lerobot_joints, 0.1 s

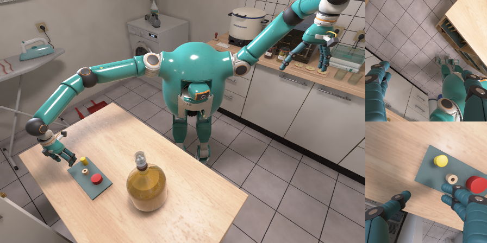R joints 74 85 -78 51 109 -79 -95, 461 -638 903, -1 2 -100, 23 97 2, 55, tips 0 -37 145, 12 35 146, -12 36 146. L joints 7 146 24 75 -36 111 -77, 348 369 1326, 0 0 -100, 0 -100 0, 126, tips 0 75 145, 12 -74 147, -12 -74 147. Torso joints 467. Base. Camera 985 -88 1668, -72 1 -70, 2 100 0
{"right_j1.pos": 74.4, "right_j2.pos": 84.9, "right_j3.pos": -78.4, "right_j4.pos": 50.8, "right_j5.pos": 108.6, "right_j6.pos": -78.6, "right_j7.pos": -95.5, "right_grip.pos": 44, "right_thumb_x.pos": 0.0, "right_thumb_y.pos": -36.9, "right_thumb_z.pos": 145.5, "right_index_x.pos": 11.5, "right_index_y.pos": 35.3, "right_index_z.pos": 146.3, "right_middle_x.pos": -11.5, "right_middle_y.pos": 35.8, "right_middle_z.pos": 146.5, "left_j1.pos": 7.3, "left_j2.pos": 146.1, "left_j3.pos": 24.0, "left_j4.pos": 74.6, "left_j5.pos": -36.0, "left_j6.pos": 110.7, "left_j7.pos": -77.1, "left_grip.pos": 100, "left_thumb_x.pos": 0.0, "left_thumb_y.pos": 75.1, "left_thumb_z.pos": 145.4, "left_index_x.pos": 11.5, "left_index_y.pos": -74.1, "left_index_z.pos": 146.5, "left_middle_x.pos": -11.5, "left_middle_y.pos": -74.1, "left_middle_z.pos": 146.5, "t1.pos": 466.8, "forward.pos": 0.0, "left.pos": 0.0, "turn_left.pos": 0.0}

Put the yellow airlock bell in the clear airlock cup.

{"right_j1.pos": 74.2, "right_j2.pos": 85.8, "right_j3.pos": -78.3, "right_j4.pos": 52.7, "right_j5.pos": 108.6, "right_j6.pos": -78.2, "right_j7.pos": -94.5, "right_grip.pos": 44, "right_thumb_x.pos": 0.0, "right_thumb_y.pos": -35.9, "right_thumb_z.pos": 145.5, "right_index_x.pos": 11.5, "right_index_y.pos": 35.7, "right_index_z.pos": 146.3, "right_middle_x.pos": -11.5, "right_middle_y.pos": 35.3, "right_middle_z.pos": 146.6, "left_j1.pos": 7.3, "left_j2.pos": 146.1, "left_j3.pos": 24.0, "left_j4.pos": 74.6, "left_j5.pos": -36.0, "left_j6.pos": 110.7, "left_j7.pos": -77.1, "left_grip.pos": 100, "left_thumb_x.pos": 0.0, "left_thumb_y.pos": 75.1, "left_thumb_z.pos": 145.4, "left_index_x.pos": 11.5, "left_index_y.pos": -74.1, "left_index_z.pos": 146.5, "left_middle_x.pos": -11.5, "left_middle_y.pos": -74.1, "left_middle_z.pos": 146.5, "t1.pos": 466.8, "forward.pos": 0.1, "left.pos": 0.0, "turn_left.pos": 0.0}
